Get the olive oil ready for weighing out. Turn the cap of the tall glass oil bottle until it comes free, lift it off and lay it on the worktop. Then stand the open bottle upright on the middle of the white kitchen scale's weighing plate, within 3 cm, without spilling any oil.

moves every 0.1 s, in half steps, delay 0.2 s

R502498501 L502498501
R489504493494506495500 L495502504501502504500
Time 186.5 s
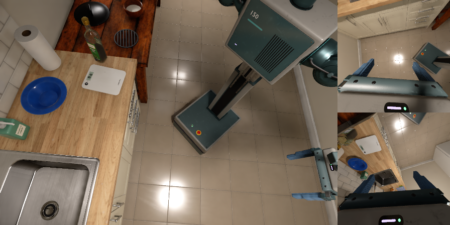C567 R487600406491589454594492466110e537564509 L608641254459591493527519594110e721594264

R473514479488514489500 L481510506504506511500
R448528460476524478500 L463522509506512521500
R426544441467536468500 L443534511511516530500
R412556431460544460500 L429544513514518540500e485614473
R409564429457550457500 L420548518516518545500e485630477
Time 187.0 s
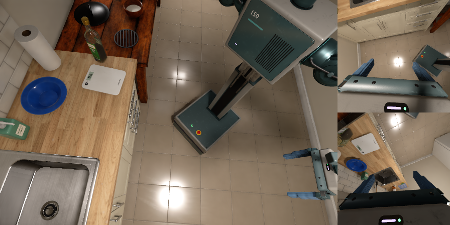C567 R483603403493585448590483459110e534565508 L605643255452588497529519594110e721599263

R415566434455552455500 L419548523515518550500e487642485
R424564437455552455500 L422548526516516552500
R434562443455552455500 L425548529515514554500
R440560449455552455500 L428546531515510554500
R447556451455552455500 L427548529515508554500
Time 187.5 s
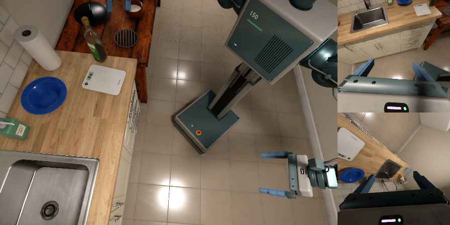C567 R465616388496569427562445444110e520573504 L589653258428568513535519592110e718624259

R452552458453552456500 L423548528515504554500
R457546463453554456500 L418548527514502552500
R462542472453554456500 L416544526513498548500
R466534479455554455500 L413542523513496544500
R471530486455552457500 L410540521512496538500
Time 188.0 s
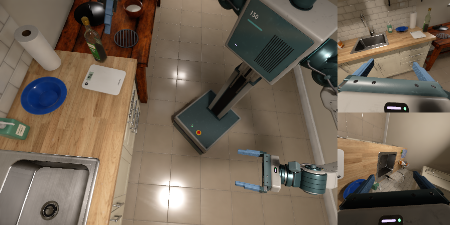C567 R455627379485546412521415452110e512585503 L573663263410536522532522592110e709667267

R475522493456550459500 L412536519511496530500
R480518498459546462500 L417532515510498524500
R483516505462546466500 L422528513510498518500
R483514514464546463500 L418526513509500516500
R484514522461550462500 L414526514509500514500
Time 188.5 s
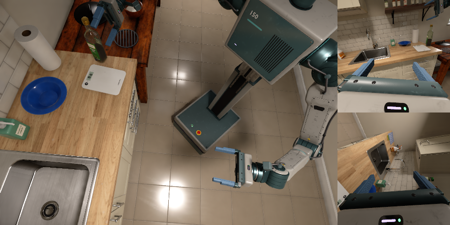C567 R449632376464526410482404479110e509595504 L555671267403513522524521595110e685701288

R484516530460554460500 L407526516510502512500
R485518538458556458500 L405526517509502510500
R485518546458556458500e507596517 L403524517509504508500
R485520553458556458500e507592515 L403526517508504506500
R488522558460556460500e507582510 L403524519509504503500
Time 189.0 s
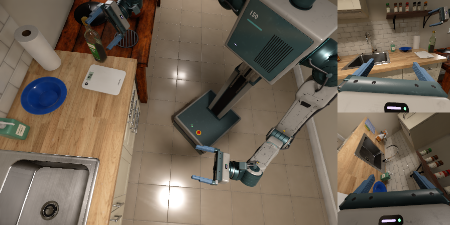C567 R445636381439516422456412517110e509606506 L537676270403502523523517596110e660713303

R490526564460558460500e506556506 L404524521509506501500
R492530569460560460500e507538504 L405526523508506500500
R491534578461560462500e498502499 L405524523506506500500
R488536585464562463500e498484499 L405526525508508498500
R490540591464562463500e500516500 L406526527508508498500
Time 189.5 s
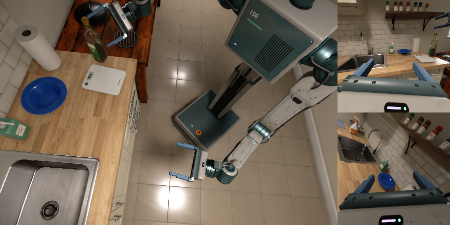C567 R441642392417518446449437558110e510621508 L517682274404499527527512596110e638714312

R493546592464564465500e511562503 L406528529507508496500
R495552594464564465500 L407530531505508496500
R496560595464566465500 L409532532505508494500
R497564593465566467500 L413534531506506492500
R499570592465568467500 L419534529506506492500
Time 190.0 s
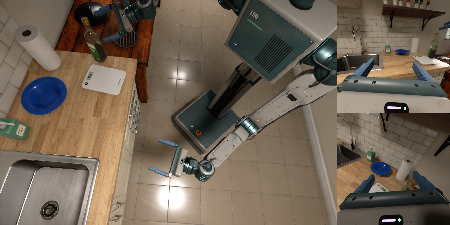C567 R439650408407529476466464587110e511627509 L500687278405499532532508595110e620710317

R502574589467568468500 L427534527503506491500
R504576582470564470500 L436532524501506491500
R508576575473560473500 L444530523501504491500
R509568562478552477500 L455528518502504493500
R511560551483546480500 L465524517502502493500
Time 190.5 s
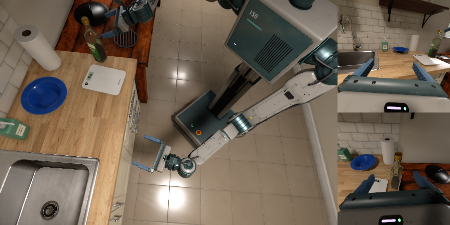C567 R438666427414549511508492599110e514645507 L482695285407504537537503593110e607704318

R510546539487536485500 L474518512
R510534526491526490500 L481512508501502496500
R507518517 L491506505
hold
hold
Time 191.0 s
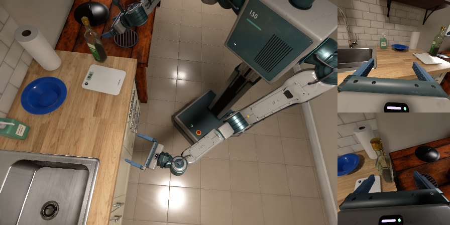C567 R439677436425561527534500594110e516657503 L475700287408507538538500592110e601700318

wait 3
L502498499
R504494501
R506492500
hold
hold
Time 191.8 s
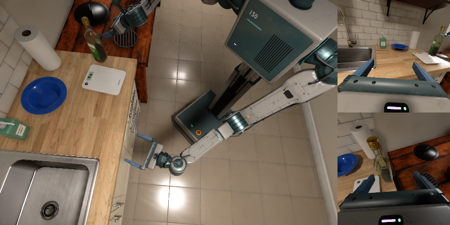C567 R439678436426561528536500593110e516658503 L475700288408507539539500592110e600700318

hold
hold
R489506493500502500500
R474516485
R453532470
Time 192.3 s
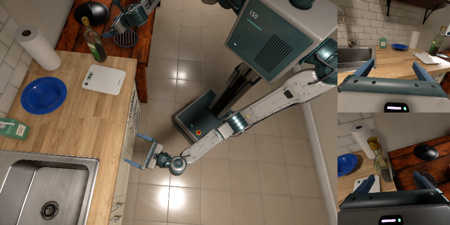C567 R439677436426561528536500593110e516657503 L475700288408507538539500592110e600700318

R433542460500502500500
R419556462
R415562474500502500500
R419562494
R428558510
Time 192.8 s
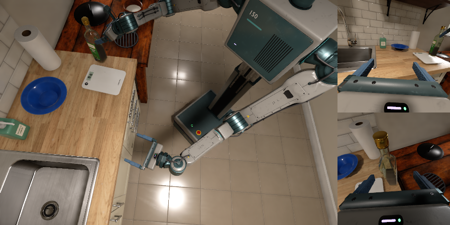C567 R427685431427562529537500593110e517678487 L475700288408507538539500592110e600700318

R441548518
R451540519
R463530516
R474520512
R485510507
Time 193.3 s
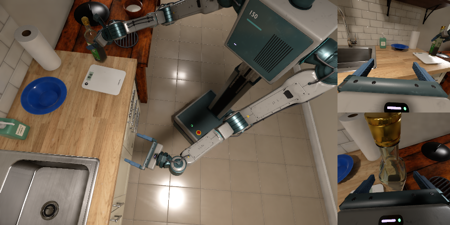C567 R414696433427562529538500593110e517686477 L475700288408507538539500592110e600700318

hold
R501498502
hold
hold
R504496501500500500460
R504496499500500500460
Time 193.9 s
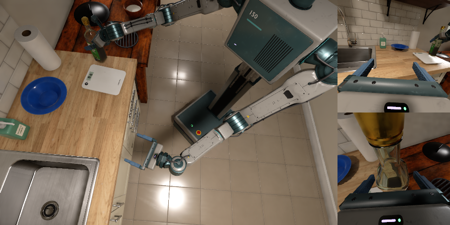C567 R411698434427562529538500593110e517686476 L475700288408507538539500592110e600700318

R504496499500500500460
R502496499500500500460
R502496501501500502460
R502496501501500502460
R504496501500500500460
R504496501500500500460
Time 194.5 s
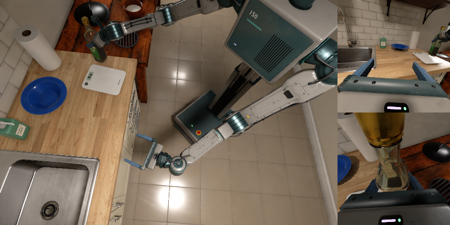C567 R411698434427562529538500593070e517686476 L475700288408507538539500592110e600700318

R504496501500500500490
R504496501500500500490
R504488499500500500490
R504474499
R504454499
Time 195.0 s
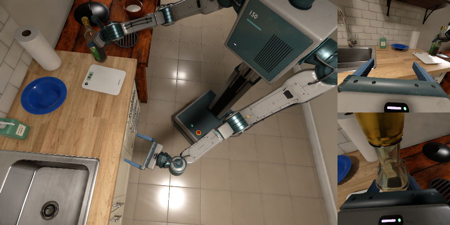C567 R411698434427561529537500593062e517686476 L475700288408507538539500592110e600700318

R504432499
R506426500
R506434500
R506450500
hold
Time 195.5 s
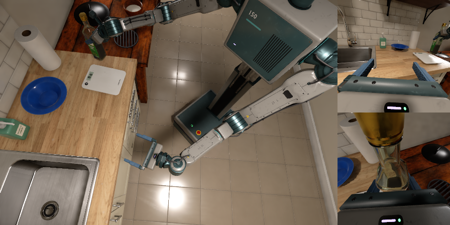C567 R411691434427562529537500593062e514683477 L474700288408507539539500592110e600700318

hold
hold
hold
hold
hold
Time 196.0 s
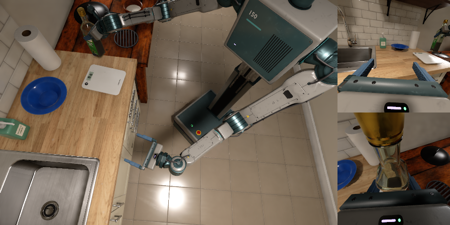C567 R411686434427562529537500593062e513681478 L475701288408507538539500592110e600700318

hold
R506492498
hold
hold
R512490478500494500500
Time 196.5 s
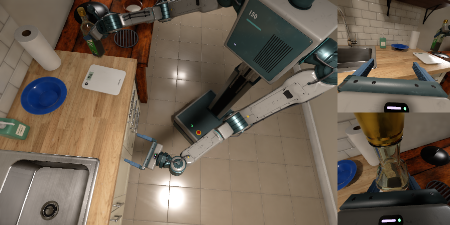C567 R411686434427562529537500593062e513681478 L475700288408507538539500592110e600700318

R521490452500484500500
R530492413501474502500
R536492386501464502500
R542492364501458502500
R546492356500454500500
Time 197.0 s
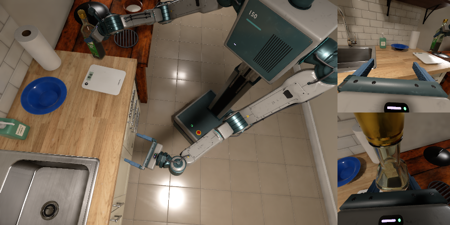C567 R413686428425562525531500595062e513683475 L475700288408507538539500592110e600700318

R549492351498454501500
R549492351498452501500
R550492349499452502500
R550492349501452502500
R552492348500452500500
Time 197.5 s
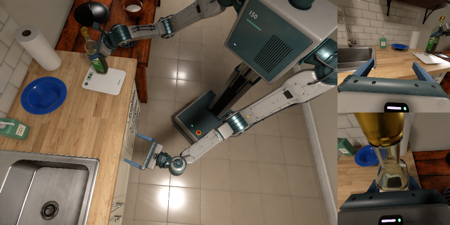C567 R421686400421562501502500600062e517695458 L475700288408507538539500592110e600700318

R552492350500452500500
R552492350498452501500
R552492350498452501500
R553492352498452501500
R555492351498452501500
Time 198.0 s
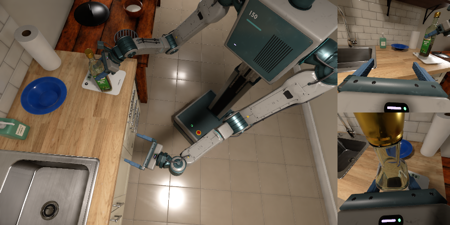C567 R429686370425562476469500595062e523703437 L475701287408507538539500592110e600700318

R555492351501452502500
R555492351501452502500
R555492351500452500500
R557490353498452501500
R558490355498454501500
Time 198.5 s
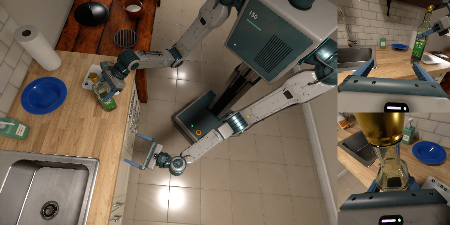C567 R439686340437562453440500580062e529705415 L475700288408507538539500592110e600700318

R557492357500454500500 L501496502
R555492364500456500500 L488496508
R550492376500458500500 L469498516
R545492394500464500500 L443502526
R537492415500470500500 L423506534
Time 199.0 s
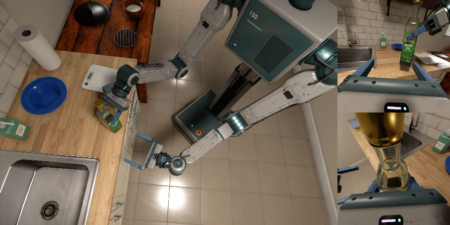C567 R449686311454562436418500558062e532700396 L474701288408507538539500592110e600700318

R529494437500478500500 L415506537
R522494456498484501500 L417506538
L428504532
R509492489 L440502529
R508492498500498500500 L456500522
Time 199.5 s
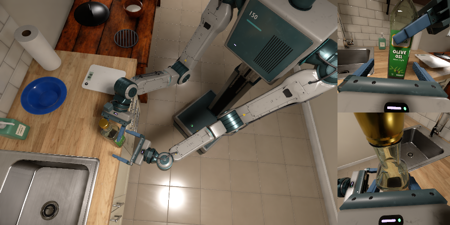C567 R455686294468562428408500540062e533695385 L460702293408507539539500592110e589691317

L471500515
L485498511
hold
hold
hold
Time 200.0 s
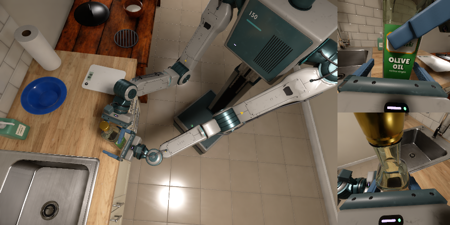C567 R456686292470561427408500538062e533695384 L450703297408507539539500592110e581682315

hold
hold
hold
L507494502
R503494503 L509490503
hold
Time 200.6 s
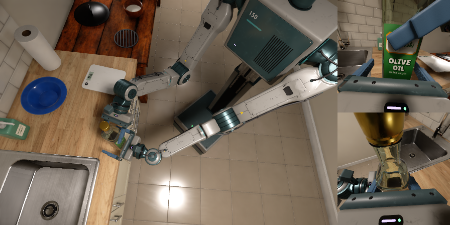C567 R456686292470562427408500538062e533695384 L449703297408507539539500592110e581681315

R503494503 L509490503
hold
hold
hold
L504494501500500500460
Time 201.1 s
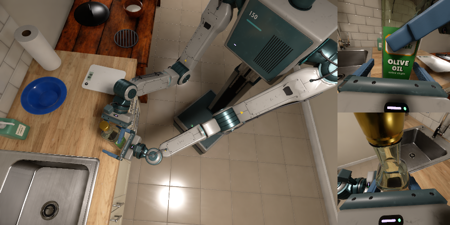C567 R456686292470562427408500538062e533695384 L450703298408507539539500592110e581682316

L504494501500500500460
L505494503500500500460
hold
hold
L505494503501500502460
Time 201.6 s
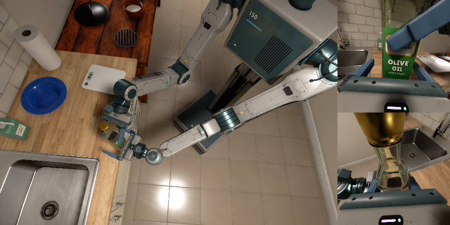C567 R455686292470562427408500538062e533695384 L450703298408507539539500592110e581682316

L504496501501498502460
L506494498500498500490
L506494498500500500490
L504494499500500500490
hold
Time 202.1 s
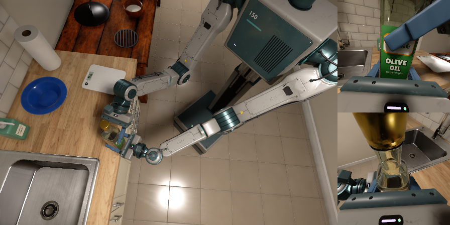C567 R455686292470561427407499538062e533695384 L450703298408507538538500592062e582683316

hold
hold
hold
hold
R505496503501500498518
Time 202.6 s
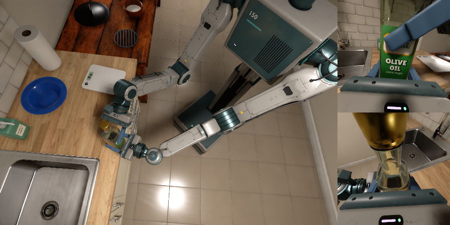C567 R455686292470561427408500538062e533695384 L450703298408507539539500592062e581682316

hold
hold
hold
R506496506
R510486518 L505490503
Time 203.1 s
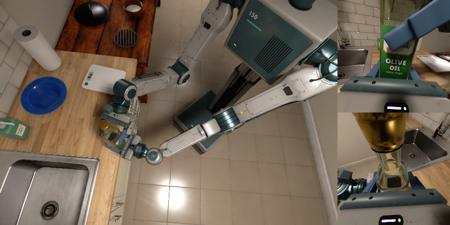C567 R455686292470561427408500538080e533695384 L450704298408508538538500592062e581682316

R517470536
R528450558
R537436579501502498500 L505492503499500502500
R541428594498512488500 L505492503493500504500
R544428604496524472500 L505492503485500507500
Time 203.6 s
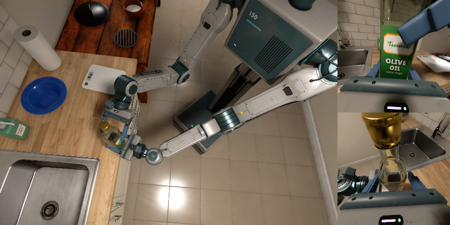C567 R457682296470562427408501538080e533696387 L450703298408507538539500592062e581682316

R547432605489542449500 L504492501474500510500
R546436603483558430500 L504492501467500514500
R542442596476576415500 L504492501461500516500
R539448586471588404500 L504492501457500517500
R536454577467596399500 L506492500455500518500
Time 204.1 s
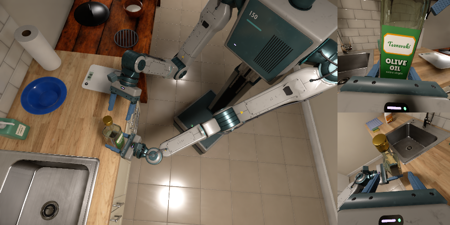C567 R465669316471565430419522554080e529698395 L450703298408507538538513592062e582683316

R531460568466598397500 L506492500456500520500
R528466556465600398500 L506494500456500520500
R523472547465602398500 L504492499458500519500
R519478536463602400500 L504492499461500516500
R513484523463604400500 L504492501465500515500
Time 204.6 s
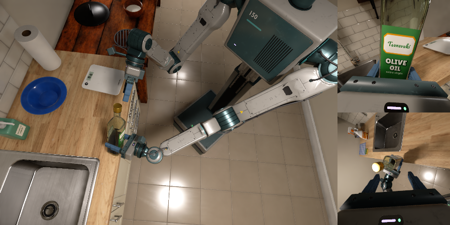C567 R471661331472569433495569573080e523697403 L450703298407506536535544583062e582684317

R506498506462604403500 L504492501469500514500
R501510489462602403500 L504494501474500512500
R495524476464598409500 L506494500481500508500
R493530469465592414500 L506494500487500506500
R492532467469582426500
